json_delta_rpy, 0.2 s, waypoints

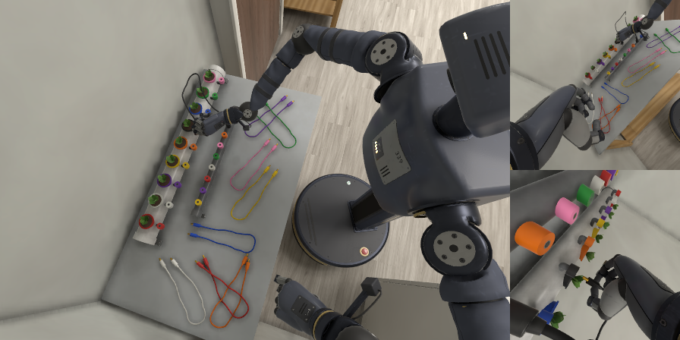R 660 -348 146, 82 -55 -18, 56 83 0, 0, tips 18 35 105, 19 57 107, 6 45 63, -10 42 56, -22 42 51. L 381 281 401, 0 0 -100, -77 64 0, 11, tips 17 -29 106, 17 -66 108, 6 -43 74, -10 -40 66, -22 -39 60. Base. Camera 429 223 1106, 2 -33 -94, -99 11 -5

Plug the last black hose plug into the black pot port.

{"right": {"position": {"x": 0.1, "y": 0.0, "z": -2.1}, "thumb": {"thumb_x": 2.7, "thumb_y": 16.4, "thumb_z": -10.1}, "index": {"index_x": 3.8, "index_y": -16.9, "index_z": -10.5}, "middle": {"middle_x": 0.0, "middle_y": 0.1, "middle_z": 0.0}, "ring": {"ring_x": -0.1, "ring_y": 0.1, "ring_z": -0.4}, "little": {"little_x": 0.6, "little_y": -0.7, "little_z": 0.1}}, "left": {"position": {"x": 0.1, "y": 0.2, "z": 0.0}, "rotation": {"roll": 0.0, "pitch": -0.1, "yaw": 0.0}, "thumb": {"thumb_x": 0.0, "thumb_y": 0.1, "thumb_z": 0.0}, "index": {"index_x": -0.1, "index_y": -0.3, "index_z": 0.0}, "middle": {"middle_x": 0.2, "middle_y": 0.1, "middle_z": 0.5}, "ring": {"ring_x": 0.0, "ring_y": 0.0, "ring_z": 0.1}, "little": {"little_x": 0.2, "little_y": 0.0, "little_z": 0.2}}}
